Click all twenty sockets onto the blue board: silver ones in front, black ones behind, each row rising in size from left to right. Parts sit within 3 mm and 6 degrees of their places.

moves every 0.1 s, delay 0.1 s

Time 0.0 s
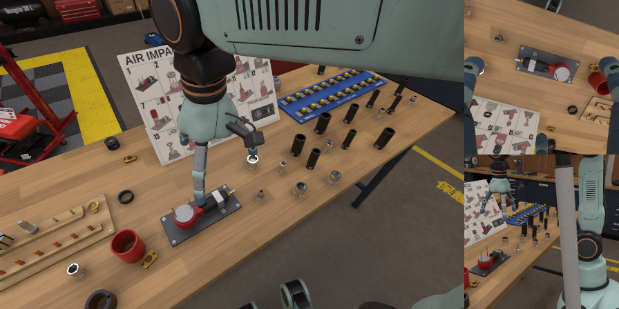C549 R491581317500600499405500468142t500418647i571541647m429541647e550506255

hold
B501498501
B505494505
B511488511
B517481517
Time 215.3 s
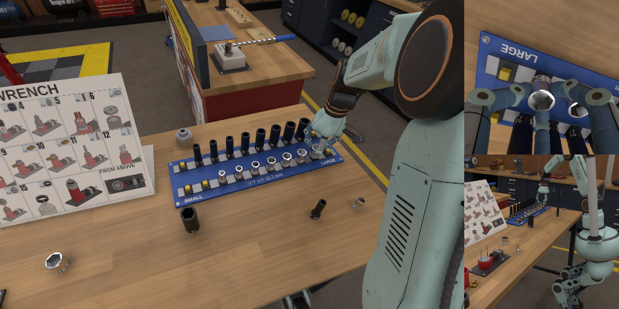C549 R567629368496600501401496485023t500480645i518509644m485510644e553521295

R500511500
R500511500
R500500501
hold
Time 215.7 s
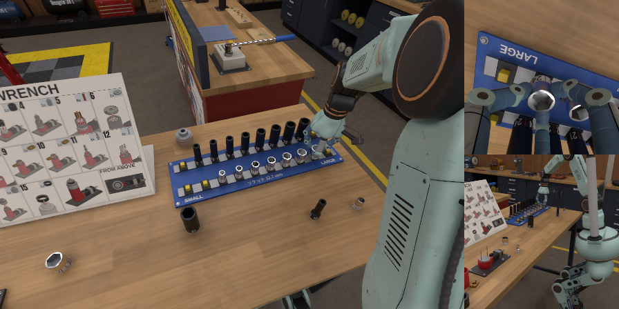C549 R567630369496600502401496485023t500480645i517509644m484510644e553521296

hold
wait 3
R500499500
R500497500
hold
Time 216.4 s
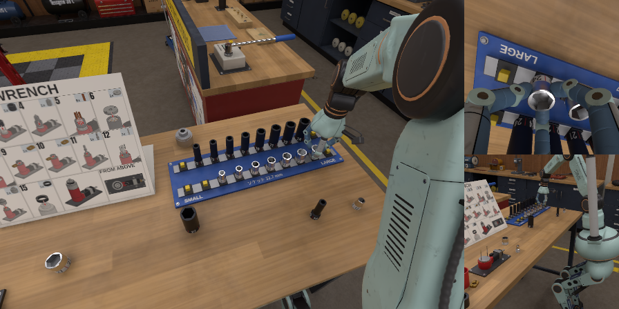C549 R567630368496600501401496485023t500480645i518509644m484510644e553521295

hold
R500499500
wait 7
Rt500516493i481490489m518489489
R500496500500500499500t500505498i494497497m506496497
R499488500t500499500i501501500m499500500
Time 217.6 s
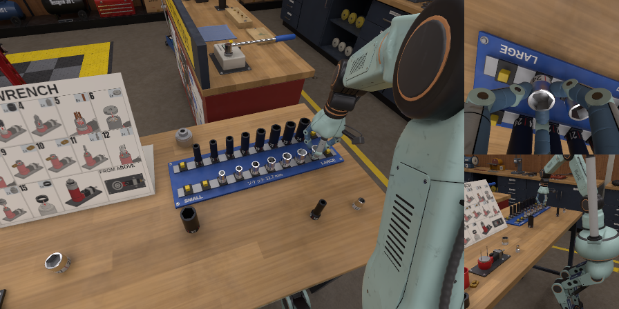C549 R567630368496600501401496485024t500479645i518509645m484510645e553521295

R499480498500501499500t500497500i503502500m497501500
R498472488500504498500t500496500i503502500m496502500
R495471476499507498500m495503500
R492479464499510499500t500496500i504503501m495503501
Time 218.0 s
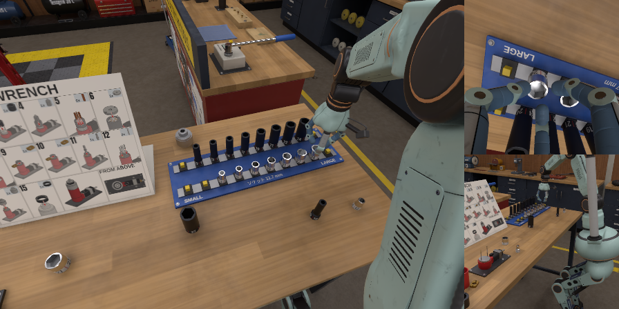C549 R566621365499600501401499489031t500475646i521511645m481512645e551518290

R491489455499512499500t500497500m495502501
R491497450499512499500i503503501
R490501450499511500500t500498501m497501501
R490502450499511500500
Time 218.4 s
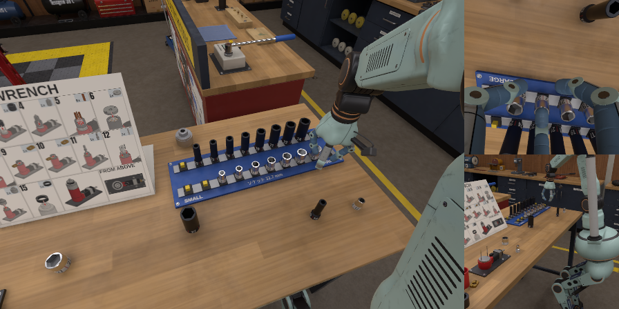C549 R562616345500600501400500506040t500472646i524514646m476514646e548511273

R490503451499511500500
R491503456499508501500
R493502462499505501500
R495502472
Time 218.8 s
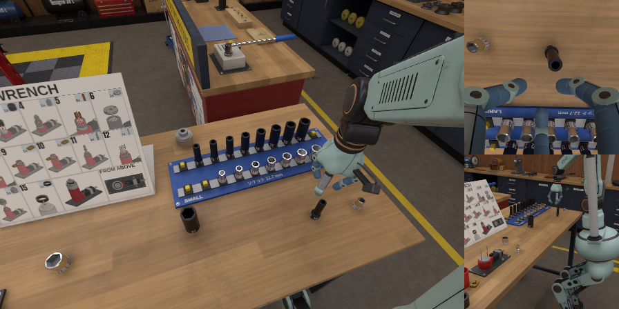C549 R558617326500600501402499520042t500471647i525514646m475514646e545507255

R496501481
R498501491
hold
R500500500
